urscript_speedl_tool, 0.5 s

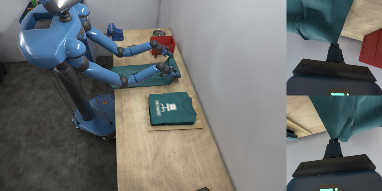R 334 1010 940, 79 59 15, -14 -7 99, 4. L 296 1011 1200, 81 59 7, -14 8 99, 2. Base. Camera 1991, 2 81 58, 100 -3 0

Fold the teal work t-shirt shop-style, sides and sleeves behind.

speedl(in_tool([-0.036, 0.008, -0.113, 0.03, -0.11, -0.02]), a=5) # right
rq_move(255) # right
speedl(in_tool([-0.039, -0.009, -0.114, -0.04, -0.12, 0.04]), a=5) # left
rq_move(245) # left
set_base([0.000, 0.000, 0.000])
